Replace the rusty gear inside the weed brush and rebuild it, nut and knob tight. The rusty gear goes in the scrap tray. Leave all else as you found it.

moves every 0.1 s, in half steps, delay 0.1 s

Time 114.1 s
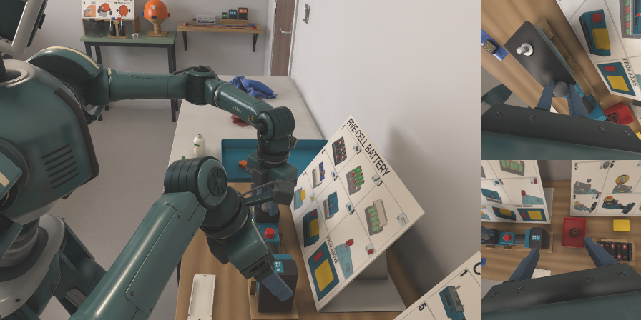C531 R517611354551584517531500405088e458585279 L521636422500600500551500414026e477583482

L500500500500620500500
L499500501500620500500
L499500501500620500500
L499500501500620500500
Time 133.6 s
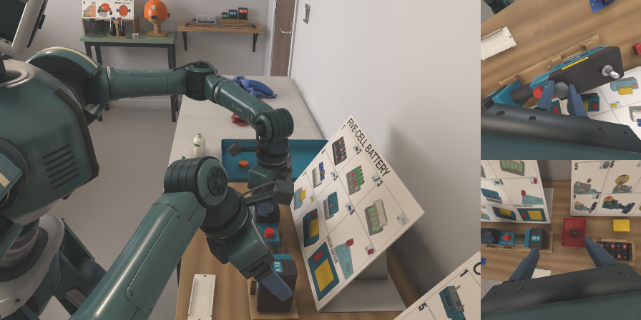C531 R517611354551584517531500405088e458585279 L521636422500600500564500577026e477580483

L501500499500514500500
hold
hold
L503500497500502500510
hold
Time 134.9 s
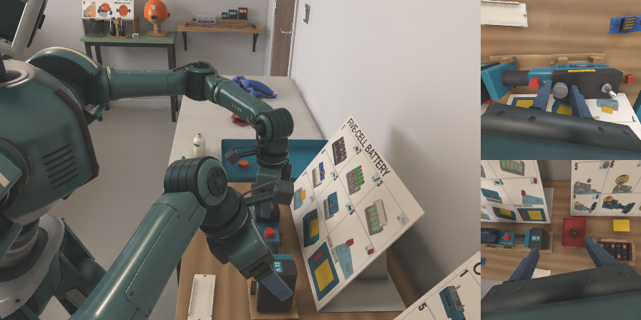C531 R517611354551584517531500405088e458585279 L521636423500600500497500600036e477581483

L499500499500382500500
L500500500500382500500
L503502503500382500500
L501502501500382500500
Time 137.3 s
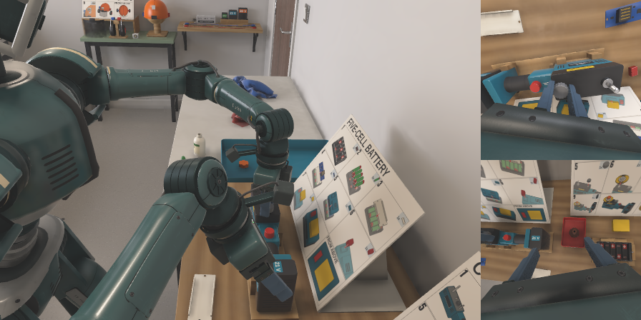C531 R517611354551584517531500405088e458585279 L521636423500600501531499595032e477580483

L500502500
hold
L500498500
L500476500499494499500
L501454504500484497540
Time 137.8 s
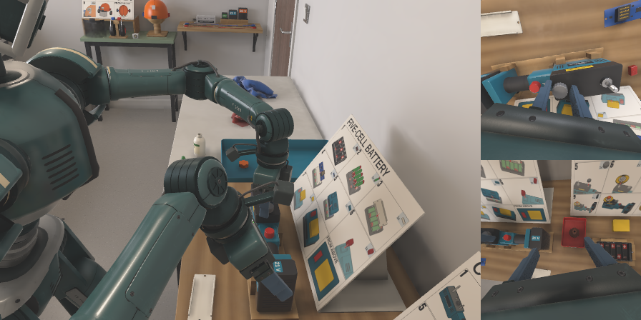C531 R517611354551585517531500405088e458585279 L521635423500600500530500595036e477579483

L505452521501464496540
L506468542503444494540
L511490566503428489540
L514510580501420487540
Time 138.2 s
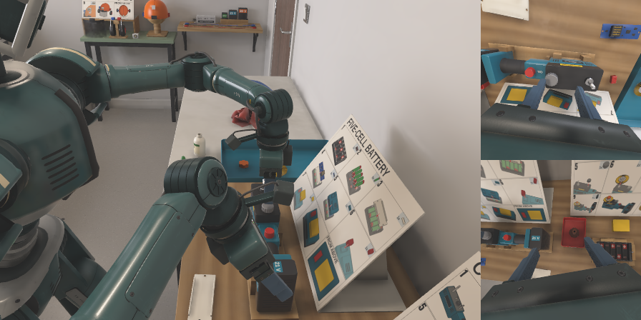C531 R517611354551584517531500405088e458585279 L522628431505600503492497600066e474576489

L514522586500416486540
L513526587498414484535
L513528587496414485500
L514526586494416483500
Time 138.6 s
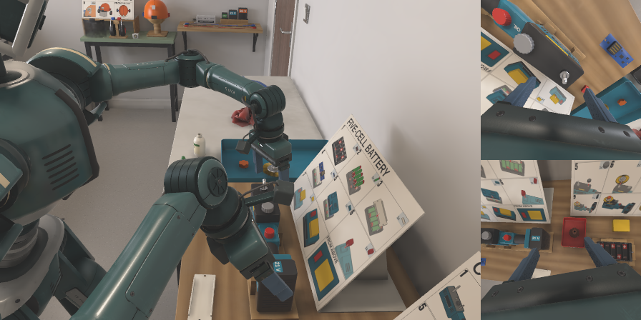C531 R517611354551584517531500405088e458585279 L525633450513599507435503576102e467578501

L514526586493416482500
L514526586493416482500
L514528586491416480500
L514526586488416478500
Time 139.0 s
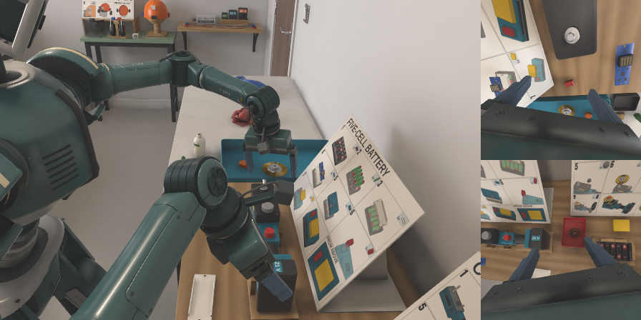C531 R517611354551584517531500405088e458585279 L528639469520597512404517522110e459582510

L514526586486418478500e461510535
L514526586484418476500
L514526586484420476500
L514526586481420476500
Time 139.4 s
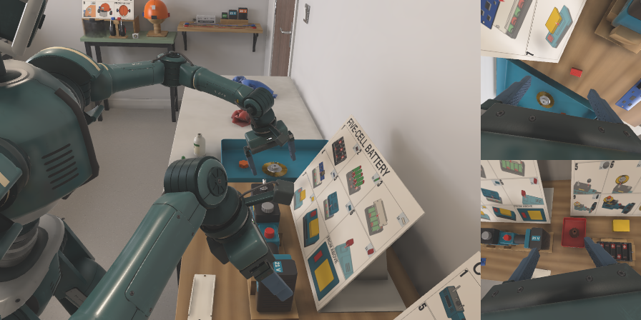C531 R517611354551584517531500405088e458585279 L530644488528594517414533462110e451585517

L514526586480420475500
L514528586478420473500
L515530582477424472500
L514534578477426472500
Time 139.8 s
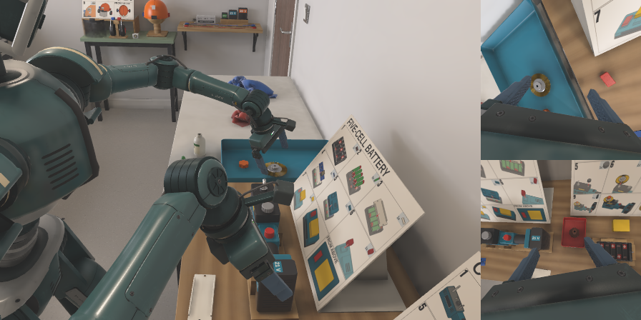C531 R517611354551584517531500405088e458585279 L533650507535591521458536416110e444588520

L512538576474426472500
L511542578473424471500
L513544579471424469500
L512544576471428469500e492516500
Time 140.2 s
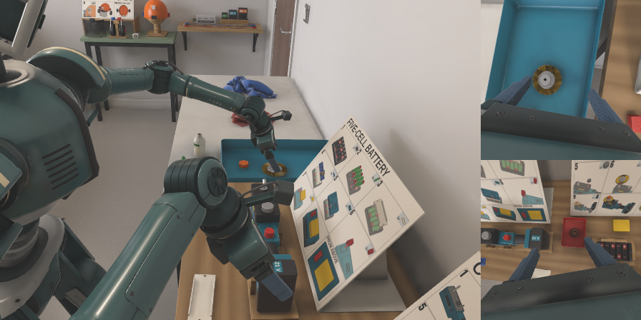C531 R517611354551584517531500405088e458585279 L536659524542587525517520403110e441593521

L512536565474438472500
L508528549478452476500
L505516527487474487500
L502506510496492496500
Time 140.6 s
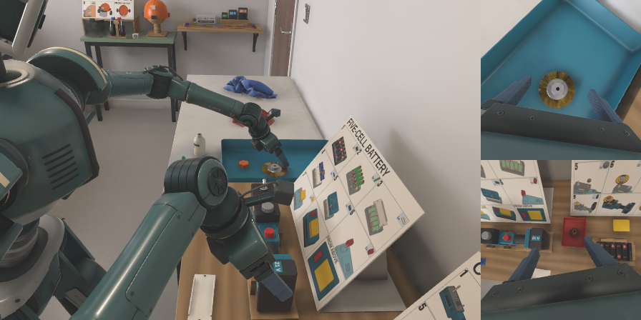C531 R517611354551584517531500405088e458585279 L537666535547584528551500414110e440596521

hold
hold
L499500499
hold
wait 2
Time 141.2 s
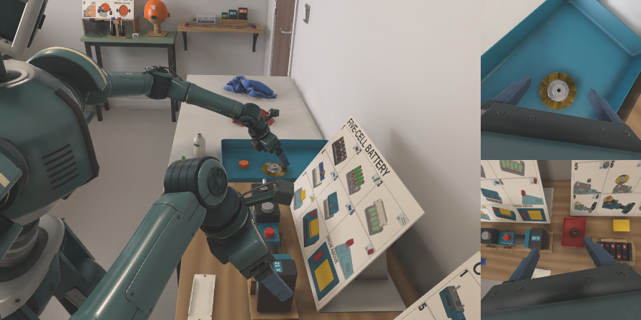C531 R517611354551584517531500405088e458585279 L537665535547584528552500414110e440596521

L500520500
L501538499
L501542499
L501534501
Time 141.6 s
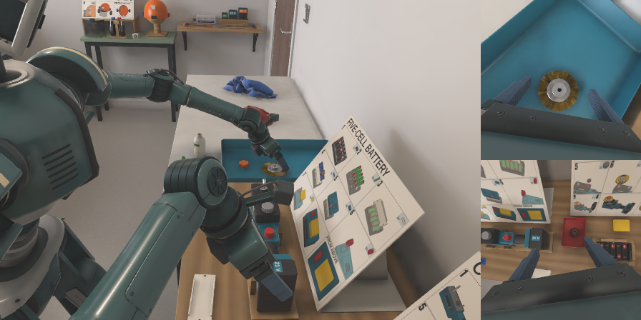C531 R517611354551584517531500405088e458585279 L537672535547584528551500414110e442599519

L500528500
L500522500
L500512500
hold
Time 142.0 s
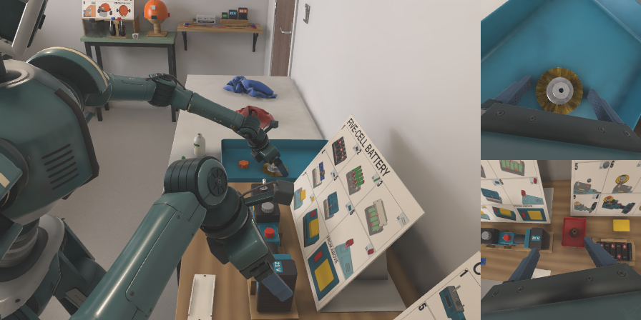C531 R517611354551584517531500405088e458585279 L537676535547584528551500414110e443601518

hold
L500502500500500500460
L500502500500500500460
L500502500500500500460
L501502499500500500460
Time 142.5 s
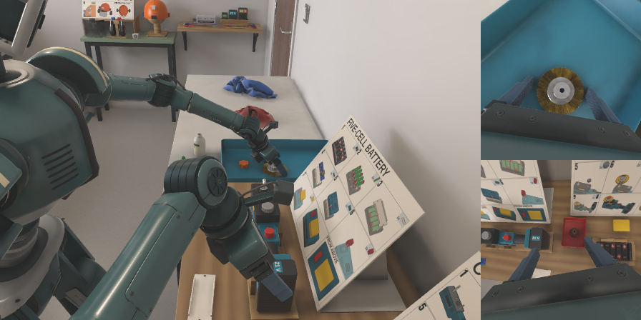C531 R517611354551584517531500405088e458585279 L537676535547584529552501414093e443601518

L501502499499500499460
L501502499497500500490
L501502499499500501490
L501502499500500500490
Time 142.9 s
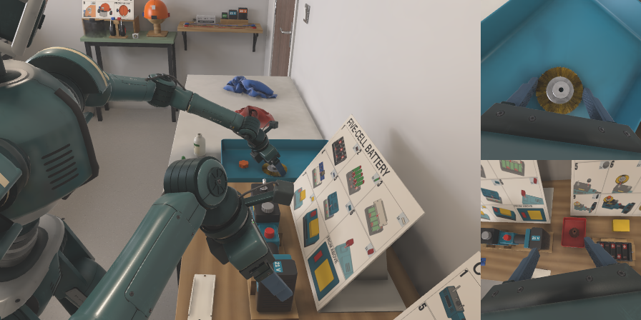C531 R517611354551584517531500405088e458585279 L537676535547584529552500414086e443601518

hold
hold
hold
hold
L498476490497504500500
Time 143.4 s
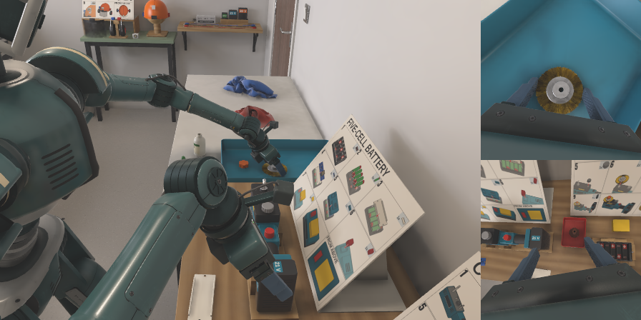C531 R517611354551584517531500405088e458585279 L537676535547584529552501414086e443601518

L494448477499510501500
L481432451499516501500
L471434421499520501500
L466438406500520503500
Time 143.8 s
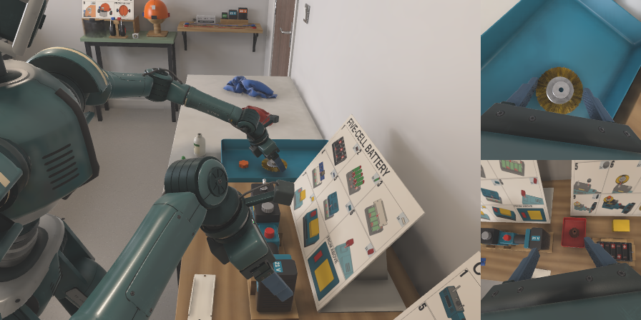C531 R517611354551584517531500405088e458585279 L535666527548584524544500410086e437595523

L465440402500522503500
L462442399499522501500
L462442399499522501500e487478510
L463442397499522501500e497478506
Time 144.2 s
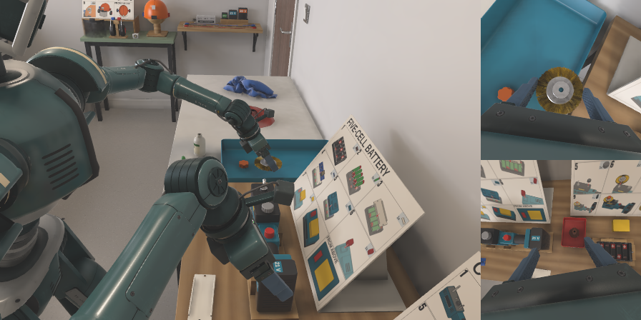C531 R517611354551584517531500405088e458585279 L527653505550585516529500404086e432591526

L463444397499522501500
L462444399500522500500
L462444399500522500500
L463444397499522499500
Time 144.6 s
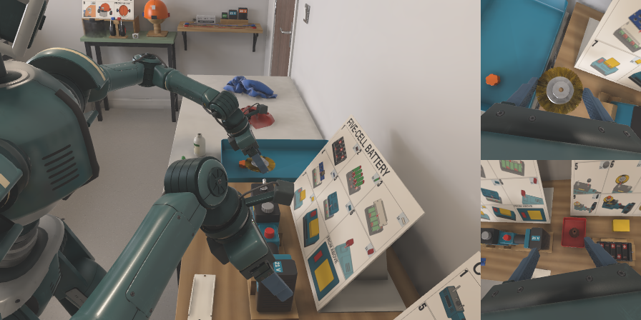C531 R517611354551585517531500405088e458585279 L519641483552585507513500401086e433588526

L464444396500522497500
L464446399500520497500
L465452404501520499500
L472460423501516499500e539490482
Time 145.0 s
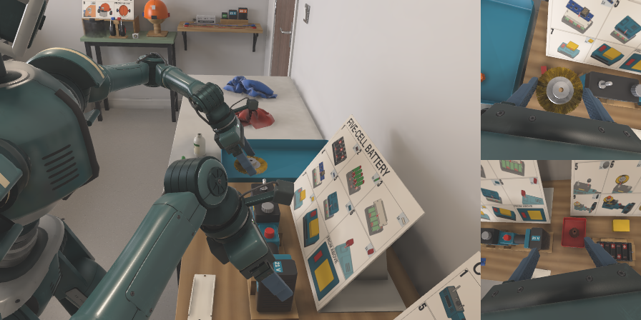C531 R517611354551584517531500405088e458585279 L512629461554584499498500400086e441588523

L479472444499512499500
L490486470499506499500
hold
hold
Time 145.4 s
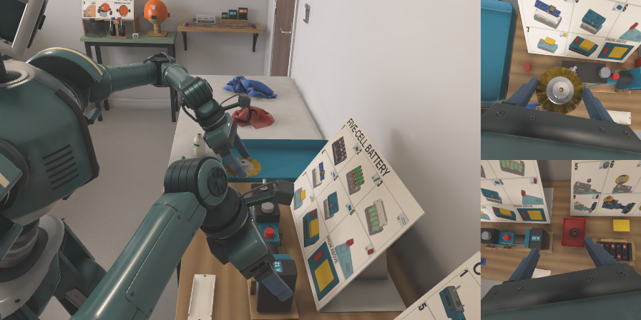C531 R517611354551584517531500405088e458585279 L508624451555584495491500400086e445587520

L500500500
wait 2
L518502490
L536506480
L546508472
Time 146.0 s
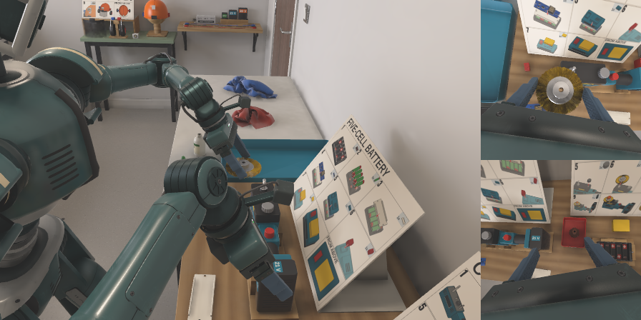C531 R517611354551584517531500405088e458585279 L511625449555584495491500400086e449587518

L548508471
L543506475
L534508483
L518512490
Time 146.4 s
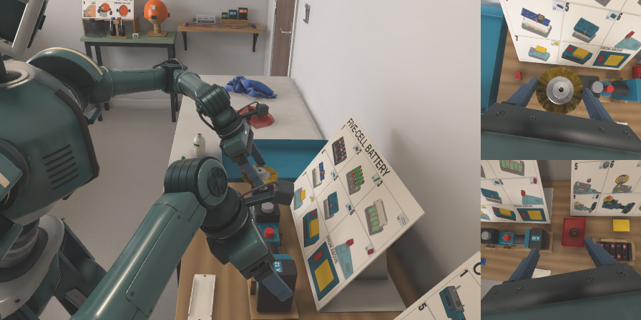C531 R517611354551585517531500405088e458585279 L520626444554584495491500400086e456589512

L504514496
L501512499
hold
hold
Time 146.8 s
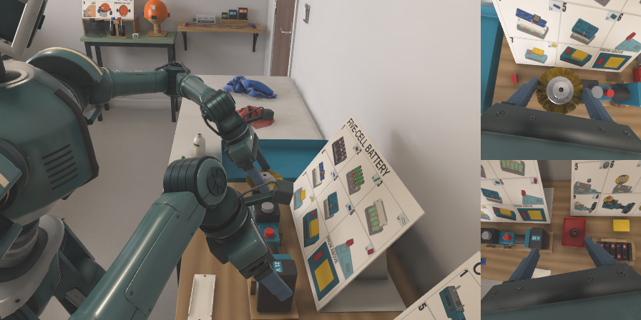C531 R517611354551584517531500405088e458585279 L522629443554584495491500400086e456590511

hold
L501508499
L501516499
L501514499
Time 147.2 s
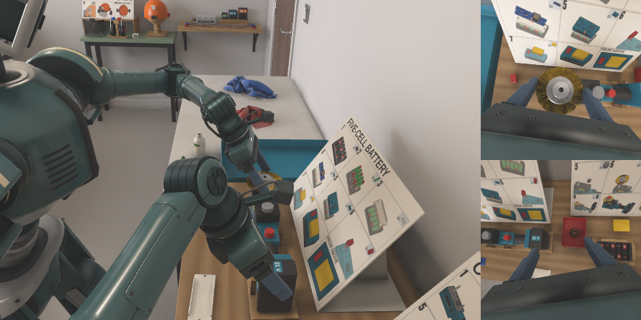C531 R516611354551584517531500405088e458585279 L522630443555583495491500400086e456591511

hold
hold
L501508501
L501504501
hold
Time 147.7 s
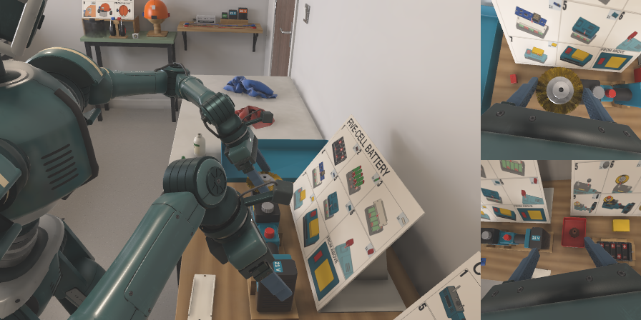C531 R517611354551584517531500405088e458585279 L522630443555583495491500400086e456591511

L500504500
L500504497
hold
L503504497
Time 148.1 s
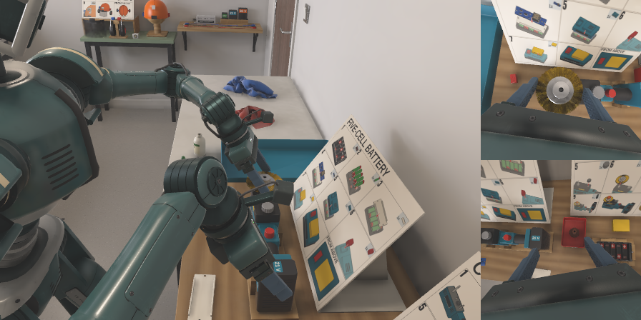C531 R517611354551584517531500405088e458585279 L522630443555584495491500400086e456591511

hold
L504504499
hold
L503504500
L501506499
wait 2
L500504500
L499504501
hold
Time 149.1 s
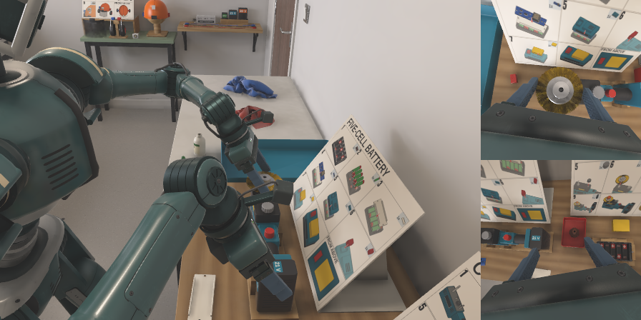C531 R517611354551584517531500405088e458585279 L522630443555583495491500400086e456591511

L499504499
L500504497
L501504496
hold
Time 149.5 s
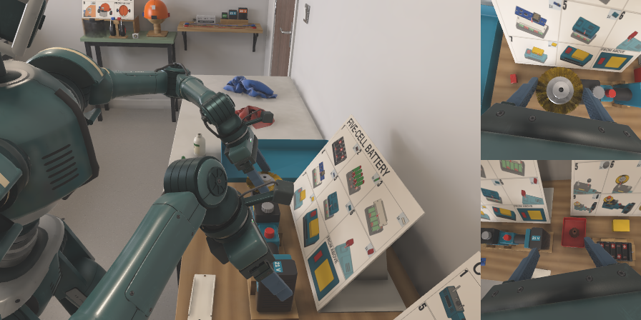C531 R517611354551584517531500405088e458585279 L522630443555584496491501400086e456591511

L504504496
L504504499
L506504500
L504504501
L503504503
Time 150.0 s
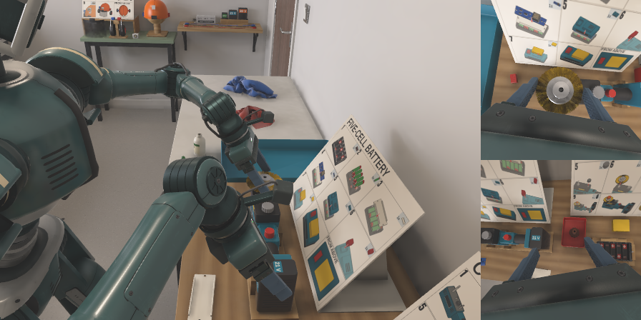C531 R516611354551584517531500405088e458585279 L522630443554584495491500400086e456591511

L501504501
L501506499
hold
hold
L499504499
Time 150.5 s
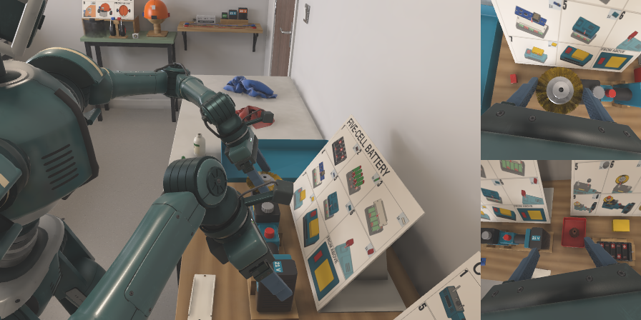C531 R517611354551584517531500405088e458585279 L522630443555583495491500400086e456591511

L497504500
L497504497
L499504496
L500504494
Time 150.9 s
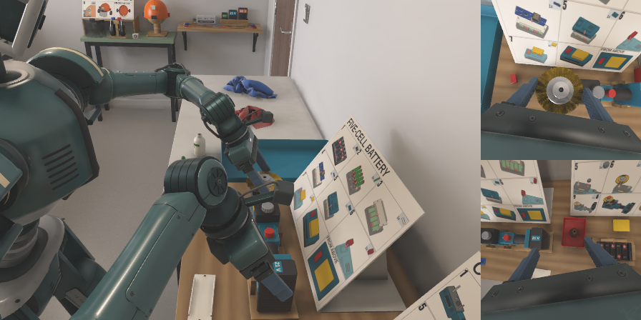C531 R517611354551584517531500405088e458585279 L522630443555583495491500400086e456591511

L503504494
hold
L504504496
L506504497
L507504498
